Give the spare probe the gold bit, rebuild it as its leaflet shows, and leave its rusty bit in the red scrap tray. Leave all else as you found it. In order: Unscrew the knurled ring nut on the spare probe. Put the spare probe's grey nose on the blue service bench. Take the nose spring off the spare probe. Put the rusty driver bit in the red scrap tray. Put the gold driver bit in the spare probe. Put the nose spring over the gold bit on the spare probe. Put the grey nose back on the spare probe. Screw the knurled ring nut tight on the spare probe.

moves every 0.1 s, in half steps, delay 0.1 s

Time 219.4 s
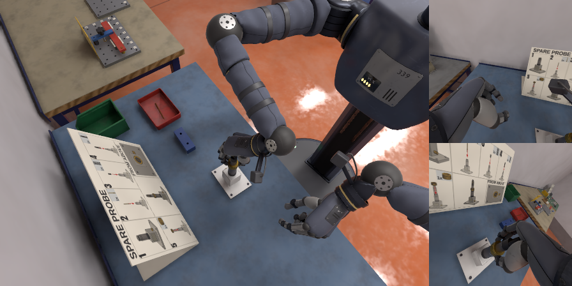C562 R511692336499600500409500542022t508528623i524566625m507565624r490543556l478542551e503621395 L541667290445579526543500590013t515473624i515433626m507457574r490460566l479461560e646635255

Rt516521494i497489497
Rt516521494i497488497m499494498
Rt513517495i498490497m500495498
Rt504506499i500496499m500499500
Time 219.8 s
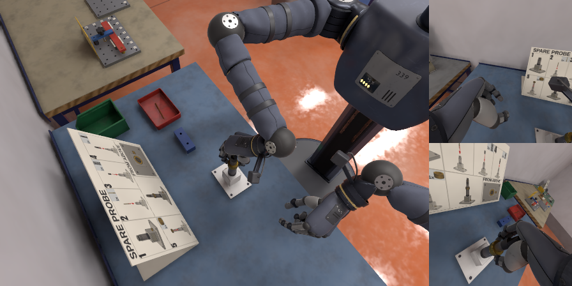C562 R511691336499600500412499548022t510528623i523567625m506563624r490543556l478542551e504619393 L541667291445579526543500590013t515473624i515433626m507457574r490460566l479461560e645636255

Rt499499500i501500500m500501500
R498500494t499498500i501502500m500502500
Rt501497500i500503500m500504500
Rt502496500i500504500m500504500
Rt504492500i500507500m500509500r500498503l500500502
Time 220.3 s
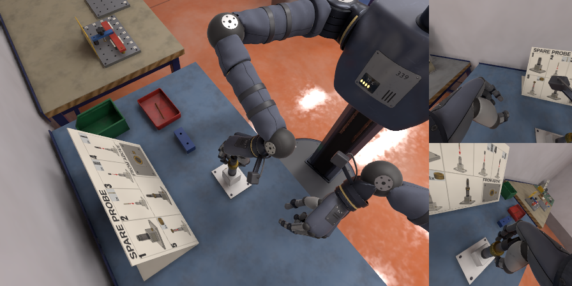C562 R511691336499600500413499549027t508525623i524569625m506566624r490543556l478542551e504619393 L541667290445579526543500590013t515473624i515433626m507457574r490460566l479461560e646635255

Rt505494501i500505500m500508501r500498506l501498505
Rr500498506l500499503
Rt503499501r500500502l501498505
R500498500r500500502
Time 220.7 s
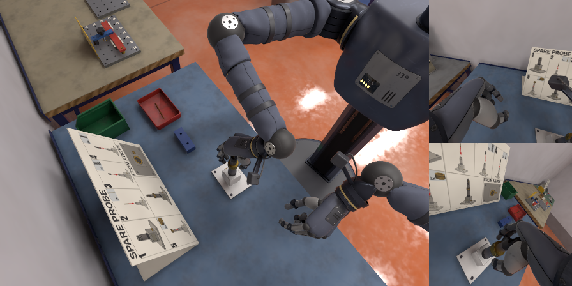C562 R511691336499600500413500548042t513518624i524575625m506575625r490540561l478540555e504619393 L541667290445579526543500590013t515473624i515433626m507457574r490460566l479461560e646636255

R500482500r500500502e502482499
R500464500l500500502e504460500
R500444500500494500500r500500502e507444506
R503430501500486500500r500500502e511428515
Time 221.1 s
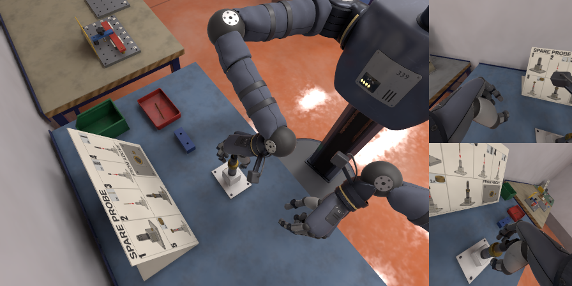C562 R511689336500600500413500548042t514518625i524575625m506575625r490540563l479539558e505615393 L541667290445579526543500590013t515473624i515433626m507457574r490460566l479461560e646635255

R503412501500476500500r500500502e511426526
R499402503500468500500e507434543
R492408512496466500500e500448563
R484424528487470501500
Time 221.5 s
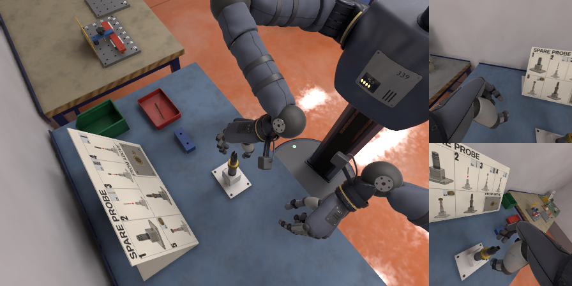C562 R511672335499600500407499536042t514518625i524575625m506575625r490540566l478539559e506600399 L541667290445579527543500590013t515473624i515433626m507457574r490460566l479461560e646635255

R473448546477476503500
R463470558471480503500
R459480564468480502500
R458482567467482503500
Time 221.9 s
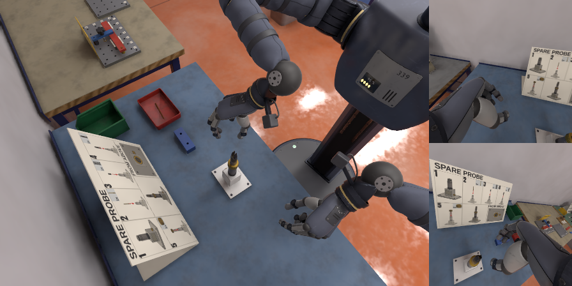C562 R507658342499599488401501516042t514518625i524575625m506575625r490540566l478539559e504597422 L541667290445579527543500590013t515473624i515433626m507457574r490460566l479461560e646635255

R460482566466482505500
R463484563467482505500
R476490542479488502500
hold
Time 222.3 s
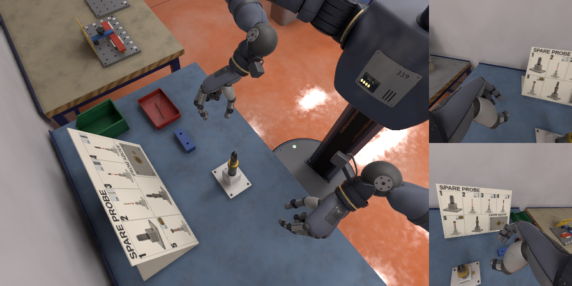C562 R497653357500592461400500500042t514518625i524575625m506575625r490540566l478539559e508610455 L541667290445579527543500590013t515473624i515433626m507457574r490460566l479461560e646635255

R499500498
hold
hold
hold
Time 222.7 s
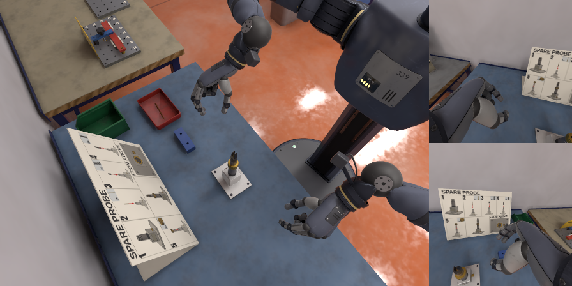C562 R496653358501591458400500498042t514518625i524575625m506575625r490540566l478539559e509612460 L541668290445579527543500590013t515473624i515433626m507457574r490460566l479461560e646635255

hold
R499500503
hold
hold
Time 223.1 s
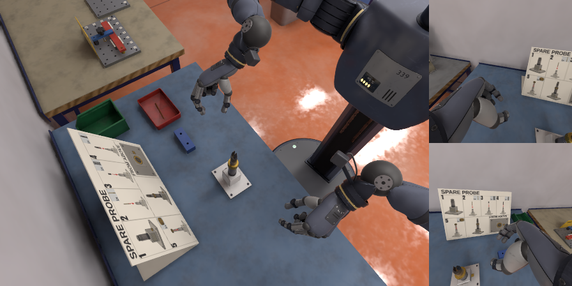C562 R496653359501591458400500498042t514518625i524575625m506575625r490540566l478539559e509612460 L541667290445579526543500590013t515473624i515433626m507457574r490460566l479461560e646635255

hold
hold
hold
hold
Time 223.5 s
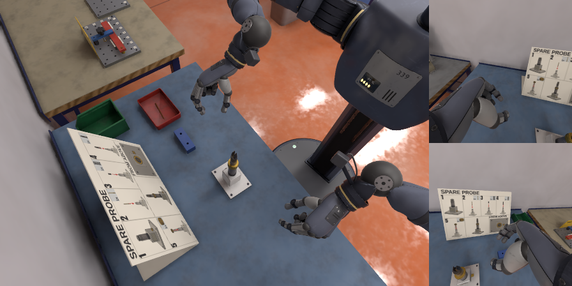C562 R496653359501591458400500498042t514518625i524575625m506575625r490540566l478539559e509612460 L541667290445579526543500590013t515473624i515433626m507457574r490460566l479461560e646635255

hold
hold
hold
hold
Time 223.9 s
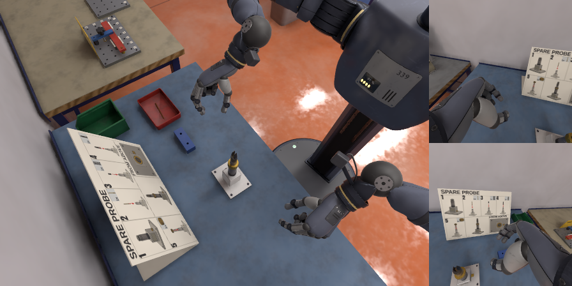C562 R496653359501591458400500498042t514518625i524575625m506575625r490540566l478539559e509612460 L541667290445579526543500590013t515473624i515433626m507457574r490460566l479461560e646635255

hold
hold
hold
hold
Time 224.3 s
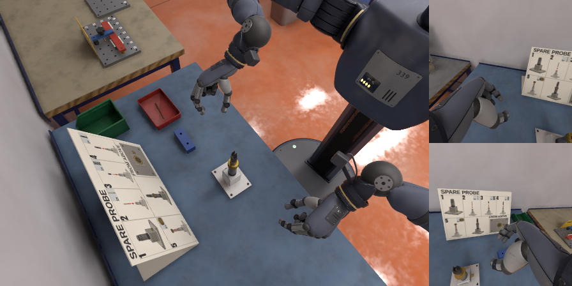C562 R496653359501591458400500498042t514518625i524575625m506575625r490540566l478539559e509612460 L541667290445579526543500590013t515473624i515433626m507457574r490460566l479461560e646635255

done
